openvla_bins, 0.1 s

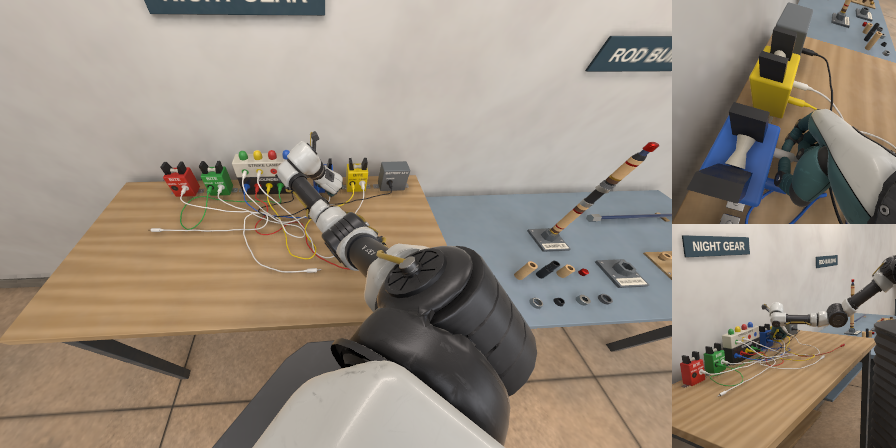R -30 -135 895, -20 29 94, 97 19 15, 0, tips 16 36 106, 19 56 108, 7 45 63, -10 43 56, -22 42 51. Base. Head -51 49. Camera 627, 1 -65 -76

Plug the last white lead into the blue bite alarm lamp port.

128 128 128 128 128 128 0 128 128 128 128 128 128 128 128 128 128 128 128 128 128 128 128 128 128 128 128
